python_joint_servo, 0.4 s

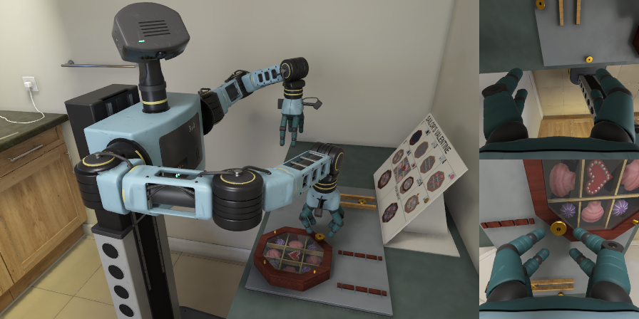R joints 89 0 -96 72 -87 79 71, 468 90 77, 0 8 -100, -100 0 0, 39, tips 18 -28 131, 19 28 131, -19 25 131, -19 -24 131. L joints 108 94 -84 130 -76 109 -52, 322 360 224, 0 0 -100, 0 -100 0, 106, tips 19 61 131, 19 -61 131, -19 -61 131, -19 61 131. Torso joints 689. Base. Camera 544 -682 662, -33 83 -44, 94 35 -4
right.servo_j([1.553, 0.003, -1.678, 1.255, -1.526, 1.382, 1.248])
right.gripper.move(0.039)
right.move_thumb(0.018, -0.028, 0.131)
right.move_index(0.019, 0.028, 0.131)
right.move_middle(-0.019, 0.025, 0.131)
right.move_ring(-0.019, -0.024, 0.131)
left.servo_j([1.880, 1.644, -1.474, 2.267, -1.322, 1.897, -0.905])
left.gripper.move(0.106)
left.move_thumb(0.019, 0.061, 0.131)
left.move_index(0.019, -0.061, 0.131)
left.move_middle(-0.019, -0.061, 0.131)
left.move_ring(-0.019, 0.061, 0.131)
torso.move(0.689)
base.move(0.000, 0.000, 0.000)

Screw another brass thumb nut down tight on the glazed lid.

right.servo_j([1.555, 0.004, -1.675, 1.253, -1.524, 1.385, 1.246])
right.gripper.move(0.036)
right.move_thumb(0.019, -0.026, 0.131)
right.move_index(0.019, 0.026, 0.131)
right.move_middle(-0.019, 0.026, 0.132)
right.move_ring(-0.019, -0.026, 0.132)
left.servo_j([1.880, 1.645, -1.475, 2.268, -1.323, 1.895, -0.906])
base.move(0.000, 0.000, -0.001)
